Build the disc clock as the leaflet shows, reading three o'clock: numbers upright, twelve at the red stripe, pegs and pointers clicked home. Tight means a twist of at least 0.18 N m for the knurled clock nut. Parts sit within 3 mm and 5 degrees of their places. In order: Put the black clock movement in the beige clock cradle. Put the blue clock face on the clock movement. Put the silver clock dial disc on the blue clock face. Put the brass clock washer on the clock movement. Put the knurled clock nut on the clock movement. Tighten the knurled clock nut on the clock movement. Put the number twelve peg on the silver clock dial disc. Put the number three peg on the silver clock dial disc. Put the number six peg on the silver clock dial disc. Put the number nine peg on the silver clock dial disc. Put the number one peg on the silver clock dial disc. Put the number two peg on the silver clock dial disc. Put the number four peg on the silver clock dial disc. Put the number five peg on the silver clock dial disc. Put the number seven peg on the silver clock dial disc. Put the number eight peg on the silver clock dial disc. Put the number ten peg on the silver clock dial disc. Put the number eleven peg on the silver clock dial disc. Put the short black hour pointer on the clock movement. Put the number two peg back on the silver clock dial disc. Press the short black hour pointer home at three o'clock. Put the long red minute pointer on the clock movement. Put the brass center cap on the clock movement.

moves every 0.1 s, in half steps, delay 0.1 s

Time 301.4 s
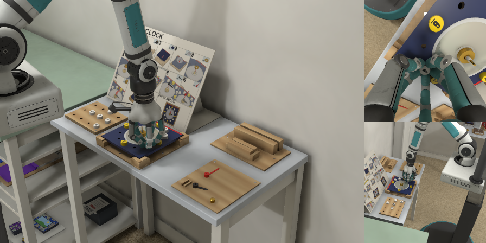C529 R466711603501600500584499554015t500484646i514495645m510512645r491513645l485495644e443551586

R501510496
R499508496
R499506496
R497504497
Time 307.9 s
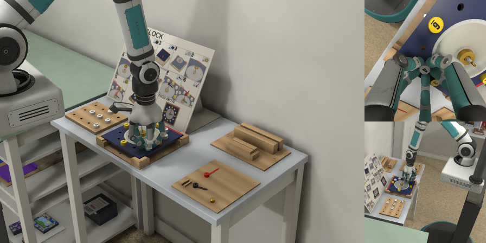C529 R466712604497600501584502554021t500481646i516494646m511514646r489516646l482494646e444552585

Rm501502500
Rm500501500
Ri502500500
R499496498
R500476500500502500500i501500501
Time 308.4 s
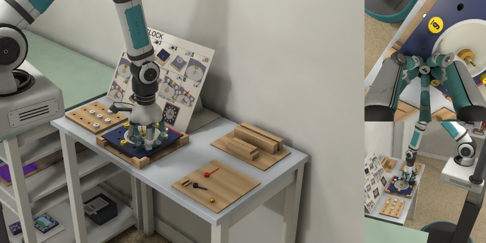C529 R466712604497600501584502554024t500480646i519494646m512516645r488516646l481493646e444552585

R494456508500506500500m501500501
R475454538499514498500i501500500m501501501
R456464573499520498500t500499500i501500500l499500501
R445484598500524500500
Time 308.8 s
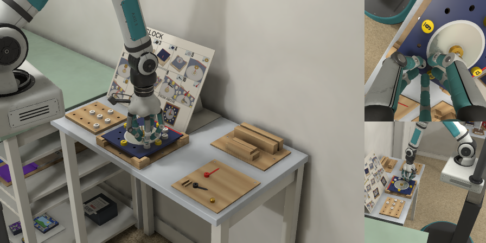C529 R463704610498600501588501548025t500480646i520494646m512516646r488517646l481493646e435545588

R441502608500526500500
R438510611500530500500r500501501
R438512611499532498500
R439512609500530500500
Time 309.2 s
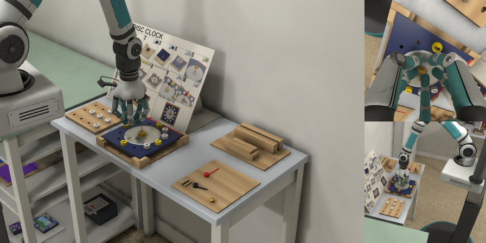C529 R450705634499600500596501529026t500479646i520493646m512517646r488517646l480493647e425549601

R439512609500528500500
R439510609502524499500
R440514606502520499500
R452528585502514499500
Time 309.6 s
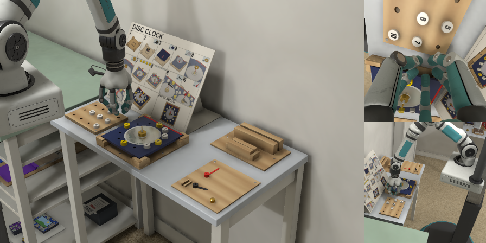C529 R436707658500600500600500509026t500479646i520493646m512517646r488518647l480493647e415557613

R466544559
R485542529
R496532506
R501516497
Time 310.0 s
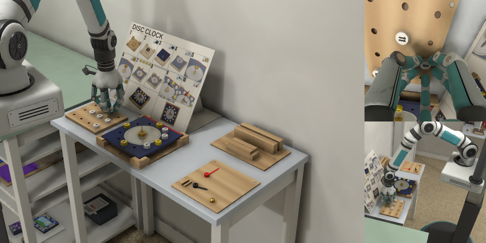C529 R430716669501600500600499505026t500479646i520493646m512517646r488518647l480493647e413566620

hold
hold
R499504496t500501500i499500500m499499500r501498500l501501500
R498506494t500504500i496501500m497497500r503496500l505502500
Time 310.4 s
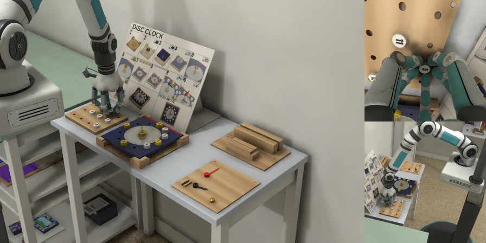C529 R430717669501600500600499505026t500479646i520493646m512517646r488517647l480493646e413567620

hold
Rt500504500i496501500m497496500r502496500
Rt500504500i496501500m497496500r502496500l505502500
Rt500501499i499501499m499499499r501498499l502500499
Rt500505497i493503496m496494496r505493496l508503496
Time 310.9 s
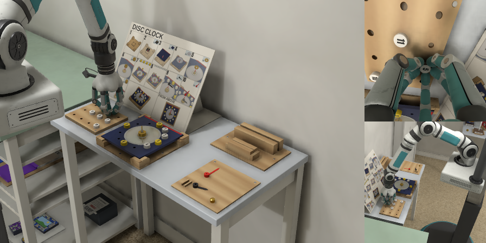C529 R430717669501600500600499505018t500483647i517494647m510514647r490514647l483495647e413567620

R501504497t500509495i487504492m492489492r508488492l514504492
R499488498t500511494i484505491m491487490r510486490l517505490
R500464494i485505491m491487491l515504491
R507432478r509488491
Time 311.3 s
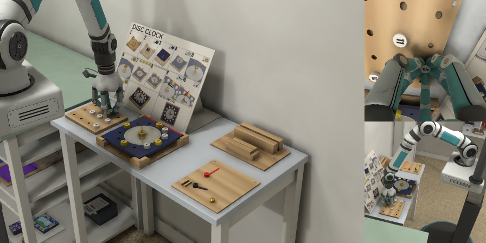C529 R430716669501600500600499505015t500483646i515495646m509512645r491512646l485495646e412564618

R517416458m492488492
R529432426
R540462397
R547484381
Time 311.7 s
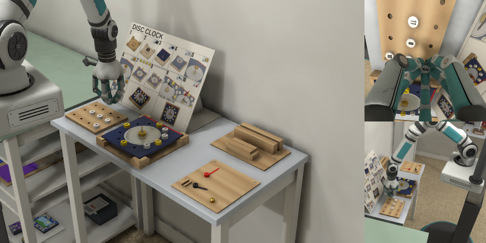C529 R433702660501600501600499505015t500483646i516495646m509512645r491512646l485495646e413552610

R548492379
R546496378
R546496378498500501500
R546496378
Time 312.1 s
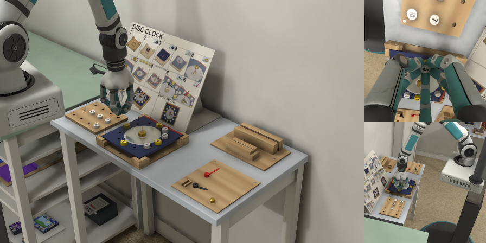C529 R445700631500600501600500505015t500483646i516495646m509512645r491512646l485495646e424543595

R545500382
R541520394
R533540414
R519546451
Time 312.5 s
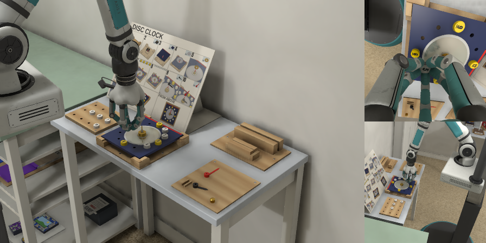C529 R455703607500600501600500505015t500483646i516495646m509512645r491512646l485495646e434544586

R506542481
R501530496
R499520498t500511494i485504491m492489492r510489492l514504492
R499516498
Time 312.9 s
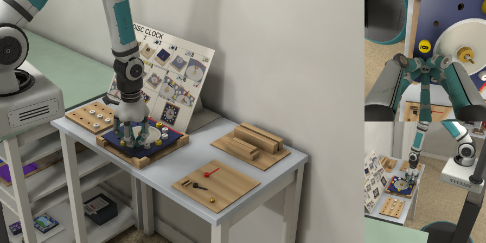C529 R456711603500600500600500505015t500483646i516495646m509512645r491512646l485495646e439549588

R499516498
hold
Ri485505491m491488491r509487491l514505491
hold
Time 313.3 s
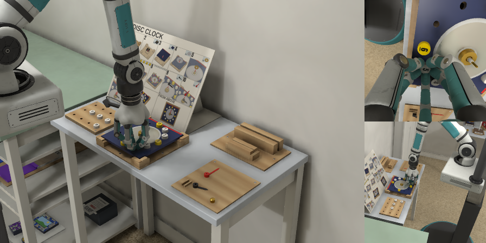C529 R456712603500600500600500505015t500484646i515495646m509513645r492512646l485496645e440550589

hold
R499504498t500505497i492503496m495493496r505493496l508502496
R499500498t500499500i499500500m500499500r500499500l500499500
Ri501500500m500501500r500501500
R497496497i501500500m500501500r500501500l499500500
R497478499t500499500m501501500r500501500
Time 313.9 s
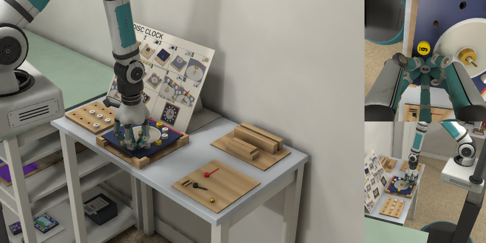C529 R456712603500600500600500505018t500482646i517494646m510514646r491513646l484495646e439550589

R494458506500498500500i501500499m501501499r500500499l499500499
R479452535500494500500t500498500i502499500m502502500r498502500l498499500
R460462567500490500500t500498500r497503500l497499500
R450484592500486500500i502499501m502502501l497499501
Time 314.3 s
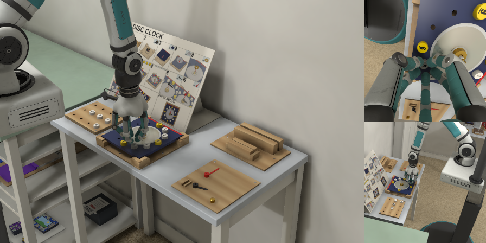C529 R453704609500600500600500508021t500481646i518494646m511515646r490515646l482495646e431544590

R445506602502486499500t500498501i502499501
R442514605503486501500r499501501
R441514604501486502500
R441514604501486502500m500501500
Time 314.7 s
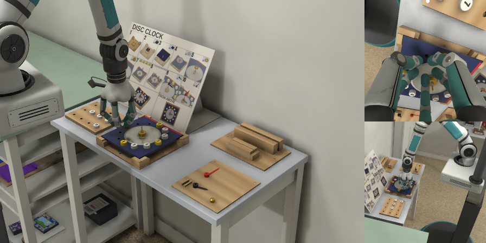C529 R441705631500600500598500519026t500479647i520493647m512517646r488517646l480494646e421548603

R444518600503490501500
R455532577502494499500
R471546549
R486544522
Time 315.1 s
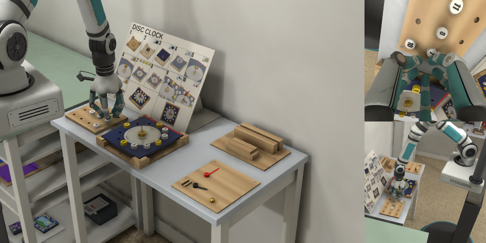C529 R430712651501600499597500525027t500478647i520493647m512517646r488517647l480494646e414557613

R498530505
R501514497
hold
hold
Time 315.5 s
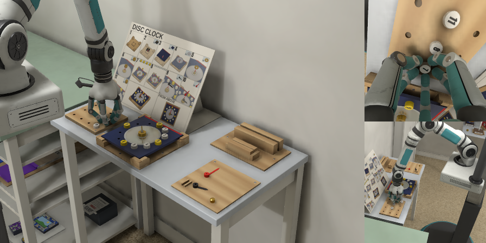C529 R429717653500600500597500525026t500479647i520493647m512517646r488517647l480494646e415560616

R499504498t500504500i497501500m498497500r502497500l503501500
R499506498t500505500i495502500m498496500r503496500l504501500
Rt500505500m497496500r503496500l504501500
Rt500505500i495502500m497496500r503496500l505501500
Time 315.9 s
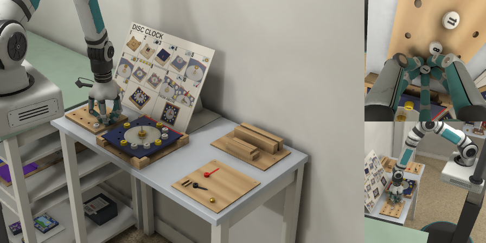C529 R429717653500600500597500525019t500483647i517494647m511514647r489514647l483495647e414561616

Rt500501500i497501500r501499500l501500500
Rt500504497i494502496m496495496r505494496l507502496
R501508496t500509494i488504492m493490492r508489492l512504492
R501504496t500512493i484506490m491487490r511486490l516506490
R501490496r510487491
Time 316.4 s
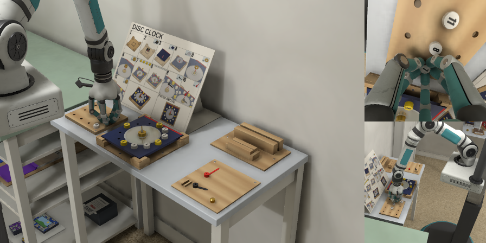C529 R429717653500600500597500525016t500484646i515495646m510513646r490513646l485495646e415561616

R500474494i485505491
R504450482
R513436464
R525450434
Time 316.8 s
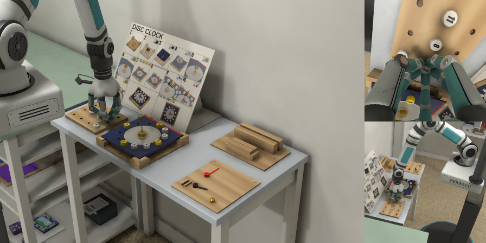C529 R430710651500600500597499525015t500485646i515495646m510513646r491513646l485495646e414553610

R533474408
R537490396
R537494396
R536502403
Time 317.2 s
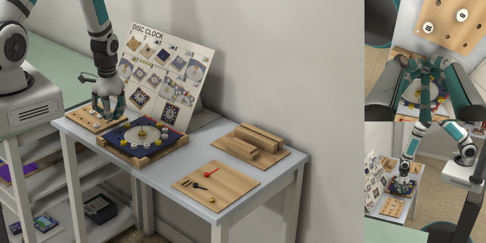C529 R437705631500600501597500525015t500485646i515495646m510513646r491513646l485495646e421546600

R529510415
R518522449
R505528479
R501520496
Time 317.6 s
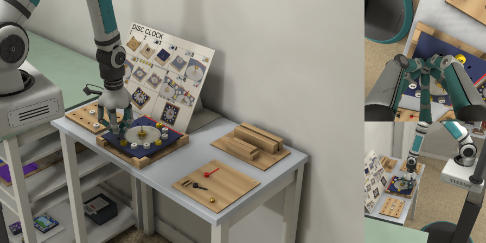C529 R443708617500600500597500525015t500485646i515495646m510513646r491513646l485495646e428548597

R499506498500500500500m490489491r509486490l515505491
hold
hold
hold
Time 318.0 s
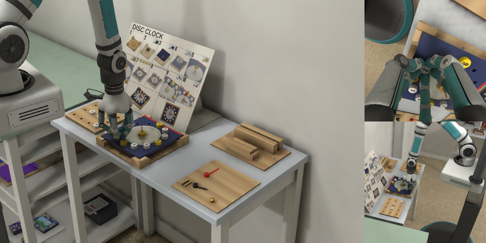C529 R443710617500600500597500525015t500485646i515495646m509513645r490513646l485495646e428548598

R499502498
R499506498
R499510498
R499510498
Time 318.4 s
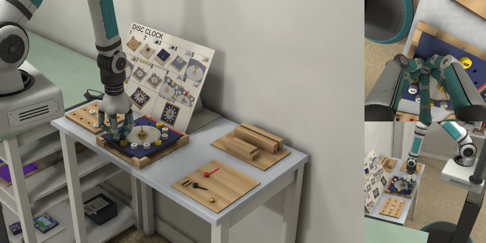C529 R443711617500600500597500525015t500484646i515495646m509513645r490513646l485495646e429550599

R499510498
hold
hold
R499500496t500507496i489504494m493491494r507490494l511504494
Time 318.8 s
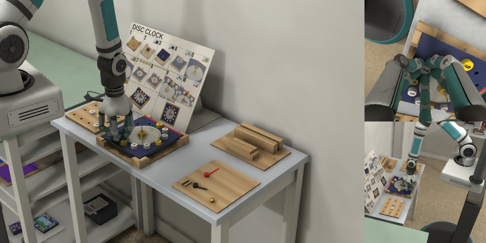C529 R443712617500600500597500525015t500485646i515495646m509513645r490513646l485495646e429550599

R499496496t500503499i496501498m498497498r502496498l504501498
Rt500499500i501500500m500501500r500501500l499500500
R499494498
R497476503500494500500t500499500m500500499r500500499
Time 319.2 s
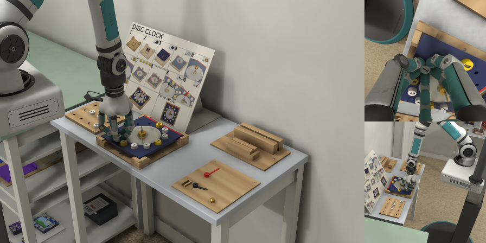C529 R443712617500600500597500525019t500483646i516495646m510514646r489515646l483495646e429550599

R492460513500484500500i500500499m500500499r500500499l500500499
R475470549500468500500t500497500i503499500m502502500r498502500l498499500
R457490587500454500500t500496500i504499501m502503501l497499501
R447502608500442500500r498502501l497499501
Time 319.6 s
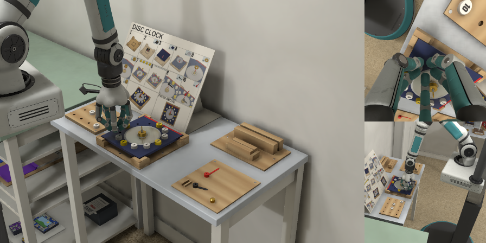C529 R437707628500600500589500546022t500481646i518494646m511516646r488516646l482494646e421547601

R446504610501436502500m501502501r499502501
R446504610503440501500l498499500
R448508605503450501500i501499500
R458524585500468500500
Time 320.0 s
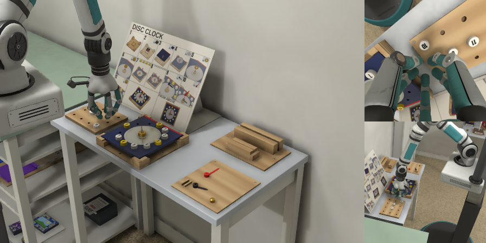C529 R426708652500600500560500580026t500479646i520494647m512517646r488517647l480493646e411553612

R470540559500486500500t500499501m501500500
R485540529503496501500
R496530506
R499514498
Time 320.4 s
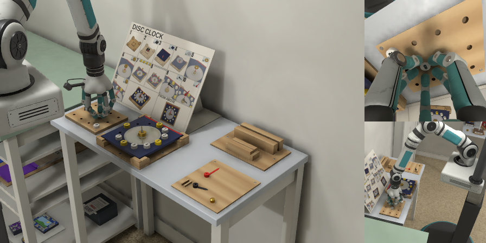C529 R421717660500600500555501584027t500478647i520493647m513517646r488517647l479493646e409562618

R499502498
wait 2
R501502497t500502500i499501500m499499500r501498500l501500500
Rt500505500i496502500m497497500r503496500l504502500
R499504498
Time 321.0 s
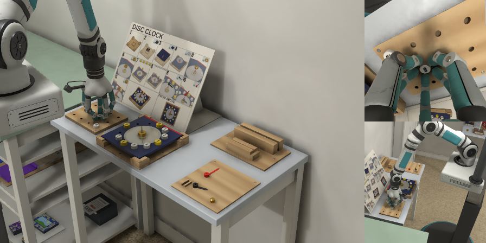C529 R421717661500600500555500583025t500479647i520493647m512517646r488517647l480493646e409562618

Rt500505500i495502500m497496500r503496500l504502500
Rt500505500i495501500m497496500r503496500l505501500
Rt500500499i499500500m500499500r500500499l505501500
Rt500505497i494502496m497495496r504495496l505502497
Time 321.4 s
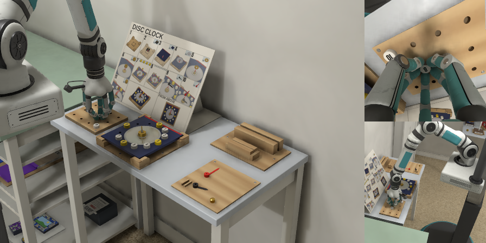C529 R421717661500600500555500583018t500483648i516495648m510514647r490514648l484495647e409562618

R499502496t500509495i488504493m493490493r508489493l511504493
R499488496t500513493i483506489m489486490r511485490l515505490
R502470495
R510448481i484505490
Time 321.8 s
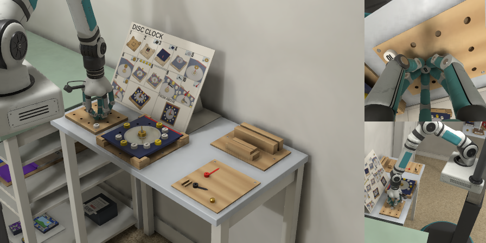C529 R421716661500600500555500583015t500484646i515495646m509513646r491513646l485496646e409560617

R521436463t500511494m490487491
R537452438
R552476414
R559490403
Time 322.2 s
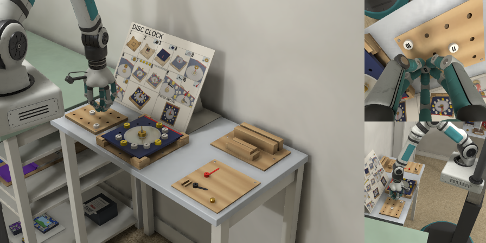C529 R428705651500600501555500583015t500485646i515495646m509513646r491513646l485496646e413550608

R559494403
R555502409
R549508421
R529520451
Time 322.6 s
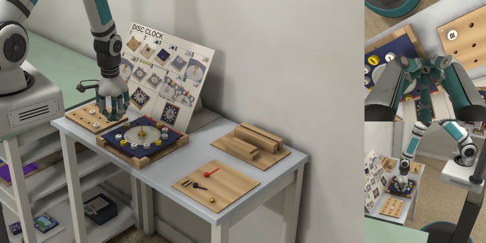C529 R440705631499600501555500583015t500485646i515495646m509513646r491513646l485496646e423547600

R510530480
R501522496
hold
hold
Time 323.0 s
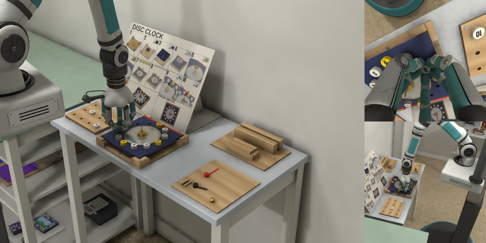C529 R443710627499600500555500583015t500485646i515495646m509513646r491513646l485496646e426550601

Ri485506491r511487490
hold
R499500498
R499504498
